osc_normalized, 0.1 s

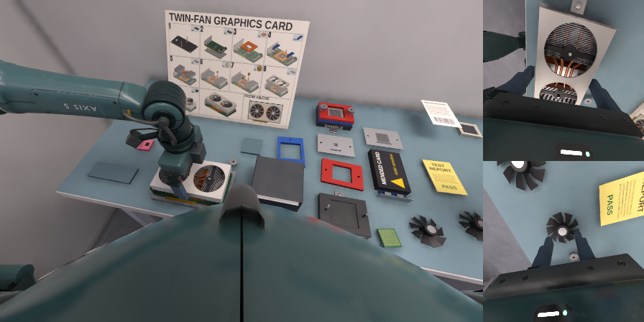R 250 -567 52, 0 0 -100, 98 -20 0, 42. L 358 123 62, -1 0 -100, 98 -20 -1, 106. Base. Head 0 54. Camera 102 0 478, 58 0 -81, 0 -100 0

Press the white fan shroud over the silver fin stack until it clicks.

[0.000, 0.000, 0.000, 0.000, 0.000, 0.000, 0.24, 0.000, 0.000, 0.000, 0.000, 0.000, 0.000, -0.96, 0.000, 0.000, 0.000, 0.000, 0.000]
